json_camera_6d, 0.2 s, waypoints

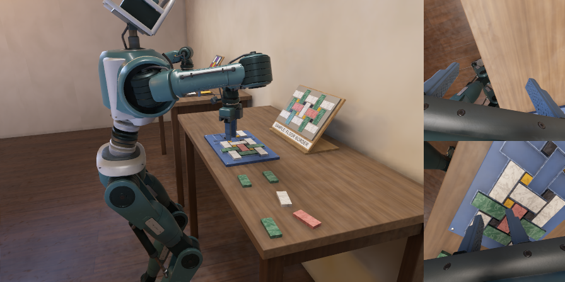R 76 -21 1184, 4 93 35, 48 -33 81, 37. L -123 -248 1578, 3 93 36, 97 6 -24, 110. Base. Camera 485, -3 -93 -36
{"right": {"position": [0.076, -0.021, 1.184], "rotation": [-0.875, -0.142, 0.462, 0.482, -0.326, 0.813], "gripper": 0.037}, "left": {"position": [-0.123, -0.248, 1.578], "rotation": [0.243, -0.359, 0.901, 0.970, 0.065, -0.235], "gripper": 0.110}, "base": [0.000, 0.000, 0.000]}

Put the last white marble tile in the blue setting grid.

{"right": {"position": [0.085, -0.011, 1.163], "rotation": [-0.830, -0.170, 0.531, 0.557, -0.312, 0.770], "gripper": 0.041}, "left": {"position": [-0.123, -0.248, 1.578], "rotation": [0.243, -0.359, 0.901, 0.970, 0.065, -0.235], "gripper": 0.110}, "base": [0.000, 0.000, 0.000]}
